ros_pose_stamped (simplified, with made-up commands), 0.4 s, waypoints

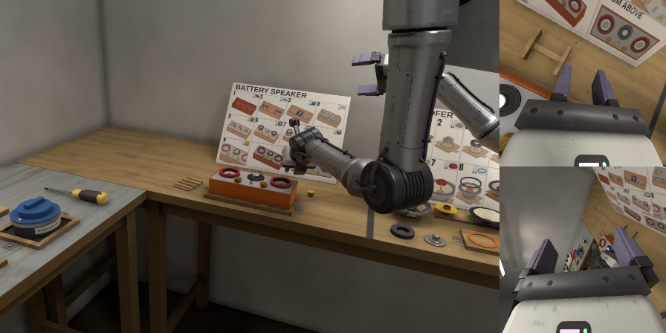R 410 -72 362, 83 52 -21, 12 -54 -83, 94. L 458 87 89, 67 -37 -64, -48 -88 0, 36. Base. Camera -403 804 519, 78 -50 -37, -52 -85 7
right_pose: {position: {x: 0.4097, y: -0.0717, z: 0.3619}, orientation: {x: -0.757, y: 0.179, z: -0.443, w: 0.445}}
right_gripper: {position: 0.0940}
left_pose: {position: {x: 0.4581, y: 0.0868, z: 0.0894}, orientation: {x: 0.878, y: -0.225, z: 0.409, w: 0.106}}
left_gripper: {position: 0.0364}
base: {forward: 0.0000, left: 0.0000, turn_left: 0.000}

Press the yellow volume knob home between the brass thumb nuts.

right_pose: {position: {x: 0.4100, y: -0.0710, z: 0.3620}, orientation: {x: -0.757, y: 0.180, z: -0.443, w: 0.445}}
left_pose: {position: {x: 0.4586, y: 0.0878, z: 0.0896}, orientation: {x: 0.878, y: -0.225, z: 0.410, w: 0.105}}
base: {forward: -0.0465, left: -0.0410, turn_left: 0.000}
